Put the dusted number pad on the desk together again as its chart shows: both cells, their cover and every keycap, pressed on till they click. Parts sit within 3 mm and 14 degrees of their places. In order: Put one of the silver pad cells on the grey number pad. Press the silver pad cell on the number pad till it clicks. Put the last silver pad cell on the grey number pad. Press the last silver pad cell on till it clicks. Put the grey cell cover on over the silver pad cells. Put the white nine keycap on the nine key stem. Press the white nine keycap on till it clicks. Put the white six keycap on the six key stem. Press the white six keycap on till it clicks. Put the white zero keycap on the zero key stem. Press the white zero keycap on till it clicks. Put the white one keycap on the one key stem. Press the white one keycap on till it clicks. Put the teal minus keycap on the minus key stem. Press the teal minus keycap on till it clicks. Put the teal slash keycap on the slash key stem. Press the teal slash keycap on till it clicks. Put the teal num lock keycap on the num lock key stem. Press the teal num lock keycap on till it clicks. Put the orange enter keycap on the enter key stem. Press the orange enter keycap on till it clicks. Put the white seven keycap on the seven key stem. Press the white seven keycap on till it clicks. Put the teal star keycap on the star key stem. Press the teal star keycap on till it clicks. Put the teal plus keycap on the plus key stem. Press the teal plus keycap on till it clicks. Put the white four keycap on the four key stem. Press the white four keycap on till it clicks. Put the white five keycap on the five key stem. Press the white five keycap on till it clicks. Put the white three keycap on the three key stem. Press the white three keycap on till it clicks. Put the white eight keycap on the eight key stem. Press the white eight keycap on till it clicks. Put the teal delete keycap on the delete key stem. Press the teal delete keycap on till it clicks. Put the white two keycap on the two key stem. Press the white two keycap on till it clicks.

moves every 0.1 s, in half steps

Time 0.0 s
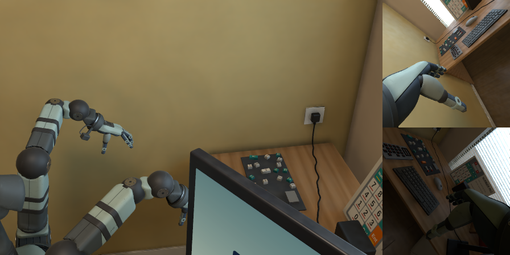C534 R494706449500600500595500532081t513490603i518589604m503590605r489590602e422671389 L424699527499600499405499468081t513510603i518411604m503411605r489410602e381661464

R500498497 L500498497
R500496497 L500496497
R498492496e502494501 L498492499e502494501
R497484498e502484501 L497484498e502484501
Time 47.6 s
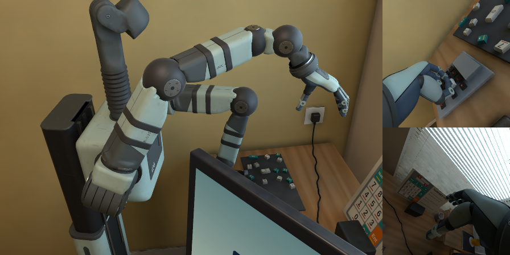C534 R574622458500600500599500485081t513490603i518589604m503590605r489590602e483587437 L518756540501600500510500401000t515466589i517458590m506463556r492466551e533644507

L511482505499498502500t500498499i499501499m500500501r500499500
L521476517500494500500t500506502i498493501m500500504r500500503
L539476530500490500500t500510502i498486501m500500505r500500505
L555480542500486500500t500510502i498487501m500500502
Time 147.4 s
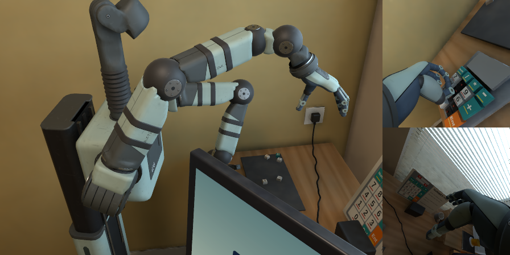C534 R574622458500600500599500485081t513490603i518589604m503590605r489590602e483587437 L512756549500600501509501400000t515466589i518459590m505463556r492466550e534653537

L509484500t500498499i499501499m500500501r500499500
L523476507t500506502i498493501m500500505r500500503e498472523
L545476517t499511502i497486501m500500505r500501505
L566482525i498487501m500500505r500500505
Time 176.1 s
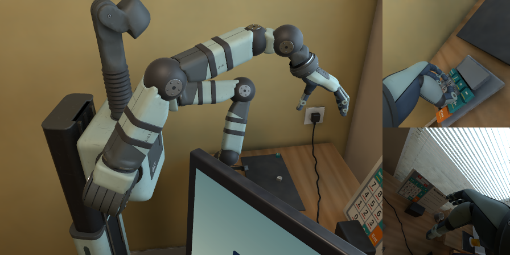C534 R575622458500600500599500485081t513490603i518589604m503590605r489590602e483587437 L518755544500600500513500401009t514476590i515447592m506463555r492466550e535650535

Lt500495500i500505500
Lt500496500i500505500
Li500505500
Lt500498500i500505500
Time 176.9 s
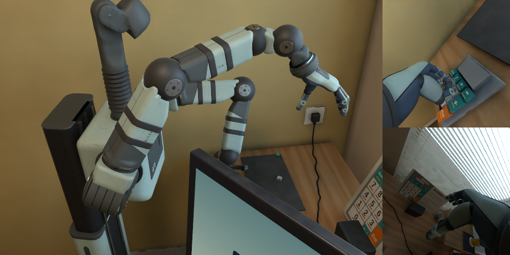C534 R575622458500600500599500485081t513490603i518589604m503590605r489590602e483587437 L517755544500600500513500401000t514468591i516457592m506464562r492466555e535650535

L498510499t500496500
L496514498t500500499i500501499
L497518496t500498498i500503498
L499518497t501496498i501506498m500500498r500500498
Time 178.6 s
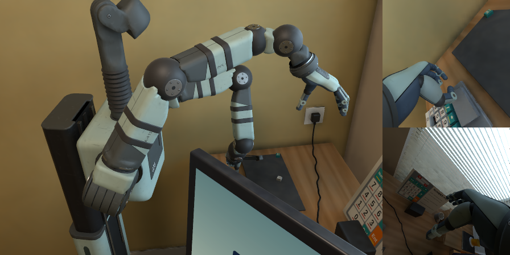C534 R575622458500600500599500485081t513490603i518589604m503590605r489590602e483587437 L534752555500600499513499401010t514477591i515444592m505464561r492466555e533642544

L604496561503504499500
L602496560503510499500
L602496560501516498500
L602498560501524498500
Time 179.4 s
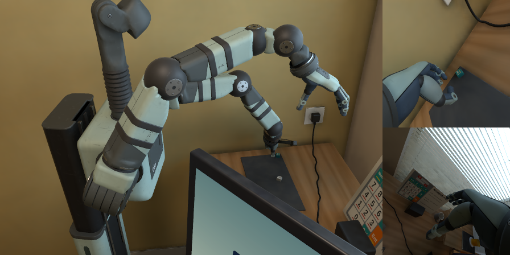C534 R575622458500600500599500485081t513490603i518589604m503590605r489590602e483587437 L576753580500600500487500401011t514478590i515444591m505464563r492466556e532650545

L536514522501514498500
L517508510
L504502502
hold
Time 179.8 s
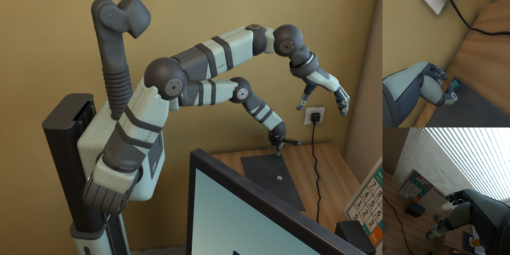C534 R575622458500600500599500485081t513490603i518589604m503590605r489590602e482587437 L581755584500600500481500402011t514478590i515444591m505464563r492466556e532655545

L496498498500500500500
hold
hold
L497506501500502500500
L498514504500504500500
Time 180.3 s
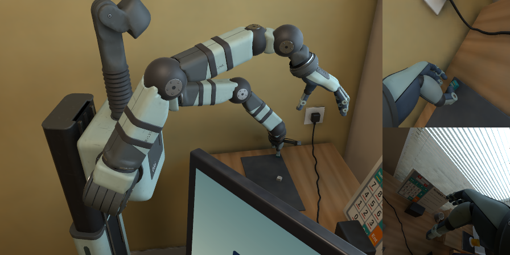C534 R575622458500600500599500485081t513490603i518589604m503590605r489590602e482587437 L581756584500600500480500402011t514478590i515444591m505464563r492466556e532656545

L498520504
L497518501
L496516498
L497508496
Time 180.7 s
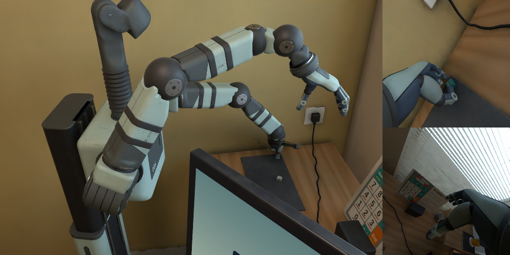C534 R575622458500600500599500485081t513490603i518589604m503590605r489590602e483587437 L581760585500600500479500402011t514478590i515444591m505464563r492466556e532660545

L496502498t500496500i500504500
L498498499t500495500i500505500
hold
Li501505500
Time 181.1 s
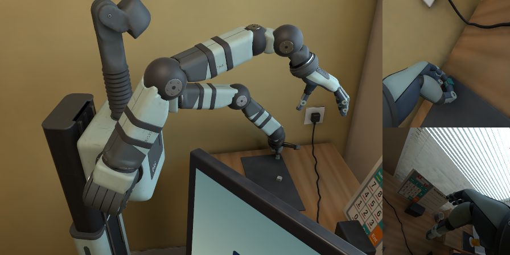C534 R575622458500600500599500485081t513490603i518589604m503590605r489590602e482587437 L581761585500600500479500402006t514474591i515447592m505464563r492466556e532661544

Lt500502499i500501499
Lt501499498i501503498m500500499r500500499
Lt501496497i501505497m500500497r500500497
Lt501495498
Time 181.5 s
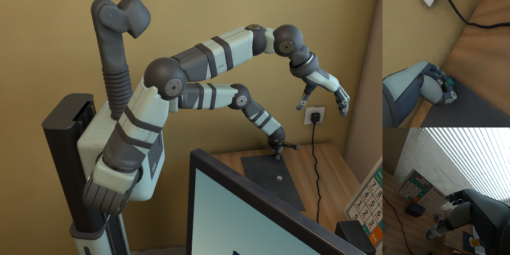C534 R575622458500600500599500485081t513490603i518589604m503590605r489590602e483587437 L581761585500600500479500402006t515475590i515449591m505464561r492466554e532661544

L496490498t501494498i501506498m500500497r500500498
L496480498500502500500m500500497r500500498
L498466495501508498500r500500498
L497458488501516498500t500493497m500500497r500500498
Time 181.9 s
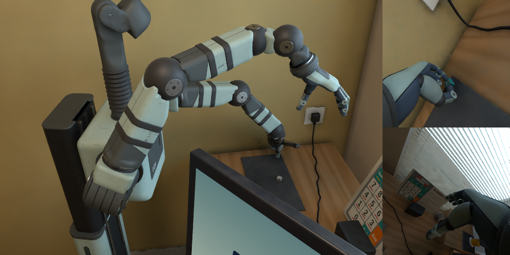C534 R575622458500600500599500485081t513490603i518589604m503590605r489590602e482587437 L581758584500600500477500403006t515475590i516449592m505464558r492466552e532657545

L498456477500530500500
L497462465502546501500i501507497m500500497r500500498
L494474453502564501500
L488488441500578500500
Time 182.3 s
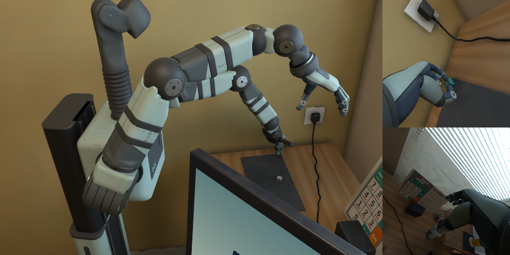C534 R575622458500600500599500485081t513490603i518589604m503590605r489590602e482587437 L581751577500600500447500415006t514475590i516449592m505464554r492466549e532643548

L480496439500586500500m500499499r500499498
L473498440500588500500
L461498442500588500500e491480518
L450498443501588498500e492486516
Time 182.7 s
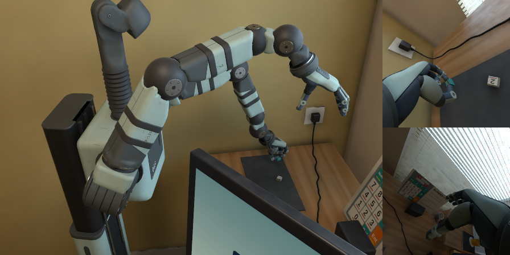C534 R575622458500600500599500485081t513490603i518589604m503590605r489590602e483587437 L576751565499600500407500462006t514475590i516449592m505463553r492465548e530636550

L436498445501588498500t501493498m500499499r499499499e494498517
L423500448500590500500e496506513
L407500453499590502500e496516518
L393500455499590502500e497520516
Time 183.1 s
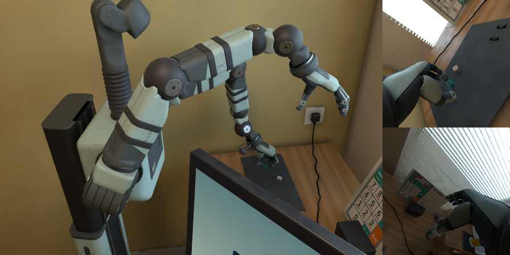C534 R575622458500600500599500485081t513490603i518589604m503590605r489590602e483587437 L561750554500600501403500525007t514475591i516449592m505462552r491464547e529636553

L377500456500590500500e498528519
L364502459500590500500
L353504460500590500500
L346506461501590503500
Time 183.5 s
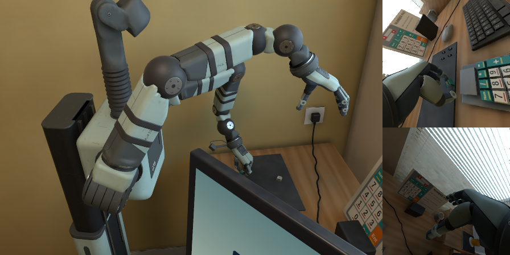C534 R575622458500600500599500485081t513490603i518589604m503590605r489590602e483586437 L535750545501600501437500578007t514475591i516449592m505462552r491464547e529641555

L354506467501582503500
L369508473499572502500
L399510478499554502500
L431510487499536502500
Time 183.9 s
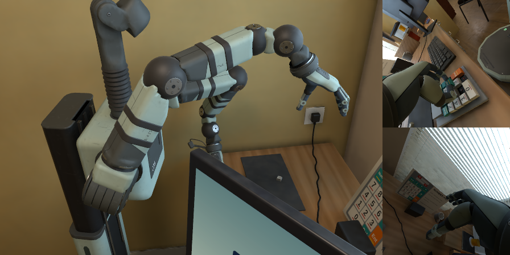C534 R575622458500600500599500485081t513490603i518589604m503590605r489590602e483586437 L509752538501600500482500598007t514475591i516449592m505462552r491464547e530648552

L461506493499520502500
hold
hold
hold
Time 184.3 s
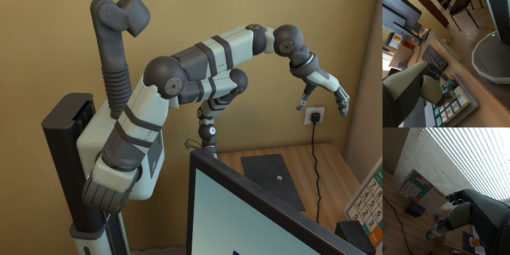C534 R575622458500600500599500485081t513490603i518589604m503590605r489590602e483586437 L504753537500600500491500600007t514475591i516449592m505462552r491464547e531650551

L498504499502496501500
L498510499502492501500
L498512499500492500500
L498512499
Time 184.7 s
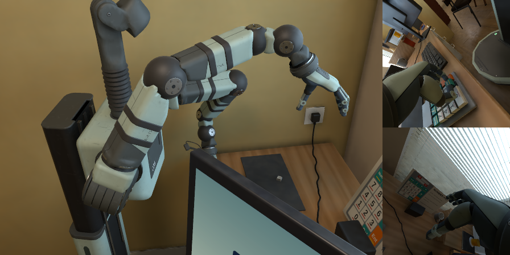C534 R575622458500600500599500485081t513490603i518589604m503590605r489590602e483586437 L505755537500600500487500599007t514475591i516449592m505462552r491464547e530651552

L499510497
L499506497t501495498i500505498
Lt500498499i500502499
Lt500500499i500499500
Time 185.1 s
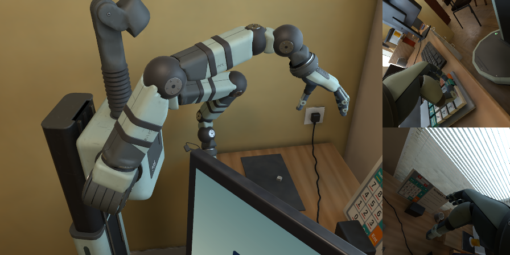C534 R575622458500600500599500485081t513490603i518589604m503590605r489590602e483586437 L505756537500600500487500599007t515475591i515449592m505462552r491464547e530653552

L498500499t500501500
Lt500501500i500498500
Lt500502500
Lt500502500i500497501
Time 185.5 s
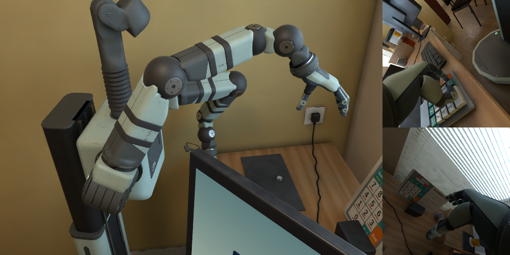C534 R575622458500600500599500485081t513490603i518589604m503590605r489590602e483586437 L505756537500600500487500599009t514477591i515448591m505462552r491464547e530653552

L498496499
L498492499t500498500i499501501m500502510r501502509
L498492499t500495500i500505500
Lt500495500
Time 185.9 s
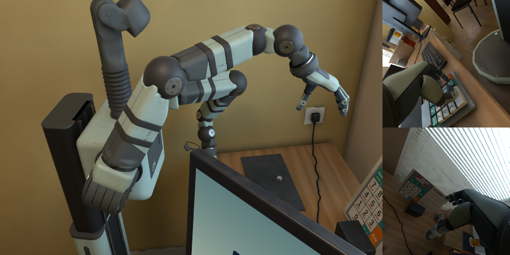C534 R575622458500600500599500485081t513490603i518589604m503590605r489590602e483586437 L505755537500600500487500599005t514474591i515450592m505464561r492466554e530652552

Lt500496500i501506500
Lt500497500i500505500
Li500505500
Lt500497500i500504499
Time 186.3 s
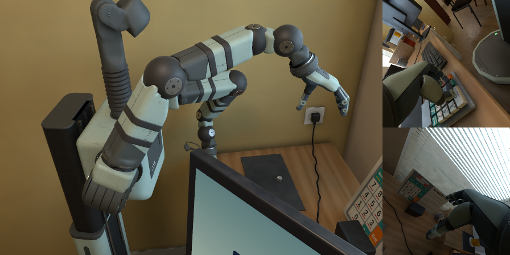C534 R575622458500600500599500485081t513490603i518589604m503590605r489590602e483586437 L505755537500600500487500599000t515471591i516456592m505464562r492466555e530652552

Lt500496500
L498500499t500495499
L498506499t500495500
L498512499t500495500
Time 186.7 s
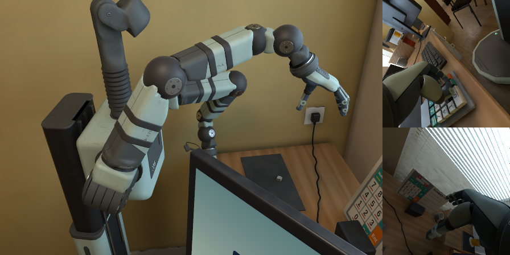C534 R575622458500600500599500485081t513490603i518589604m503590605r489590602e483586437 L505756537500600500487500599000t514467591i516457591m505464562r492466555e530652552

L498514499t500499499i500502499
L498518499t501497498i501504498m500500499r500500499
L498518499t501495497i501506497m500500497r500500497
Li501506498
Lm500500497r500500498
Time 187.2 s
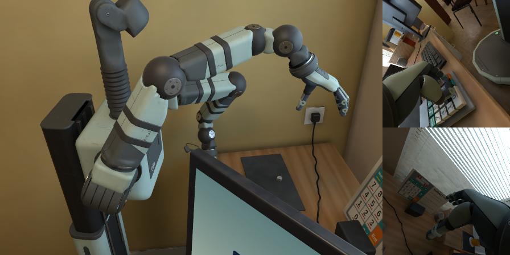C534 R574622458500600500599500485081t513490603i518589604m503590605r489590602e483586437 L505756537500600499487500599000t514467589i516458589m505464559r492466553e530653553

Lm500500497r500500498
L496512503r500500498
L496500503m500500497r500500498
L499486502m500500498r500500498
